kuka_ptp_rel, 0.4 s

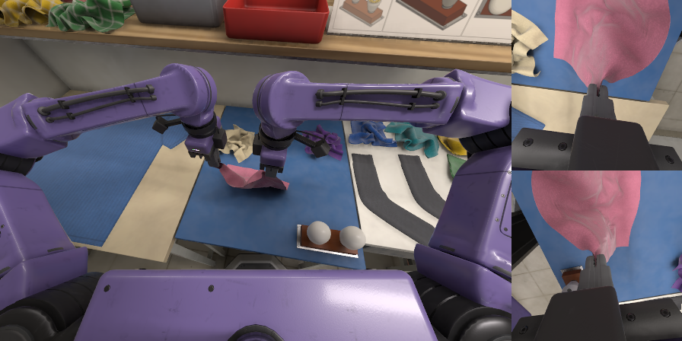R joints 118 32 85 118 -31 -106 40, 358 -41 189, 0 0 -100, 98 -19 0, 2. L joints 111 45 88 120 -33 -115 12, 396 115 181, 0 0 -100, -98 19 -1, 2. Torso joints 623. Base. Head 0 57. Camera 120 0 565, 54 0 -84, 0 -100 0

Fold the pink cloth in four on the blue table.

R: PTP_REL {A1 6.65, A2 -2.50, A3 3.90, A4 0.05, A5 9.70, A6 -2.49, A7 5.04}
R: GRIP(4.4)
L: PTP_REL {A1 9.61, A2 5.10, A3 0.85, A4 4.40, A5 12.64, A6 -5.30, A7 3.72}
L: GRIP(4.5)
